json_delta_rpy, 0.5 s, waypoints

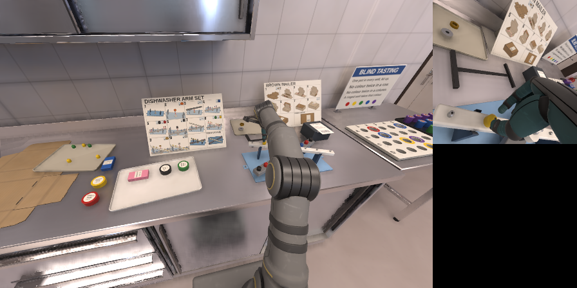R 583 -213 126, 0 -1 -100, 62 -79 0, 6, tips 12 26 104, 13 53 105, 5 37 61. Base. Camera 25 141 564, 78 -16 -61, -20 -98 0

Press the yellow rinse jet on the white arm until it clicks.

{"arm": {"position": {"x": -0.4, "y": 0.5, "z": -0.3}, "rotation": {"roll": 0.1, "pitch": 0.1, "yaw": 0.0}, "grip": 0.00, "thumb": {"thumb_x": 1.1, "thumb_y": 5.6, "thumb_z": -0.5}, "index": {"index_x": 0.7, "index_y": -6.2, "index_z": -0.4}, "middle": {"middle_x": -0.1, "middle_y": 0.5, "middle_z": 1.8}}}
